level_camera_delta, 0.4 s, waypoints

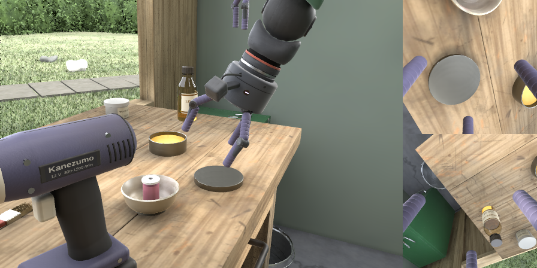R 120 39 879, 0 100 0, -40 0 -92, 102. L 27 223 579, -43 90 6, -89 -43 14, 102. Camera 1098, 1 33 94, 100 -3 0

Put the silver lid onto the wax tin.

R500500500500500500501 L521517517503500509500
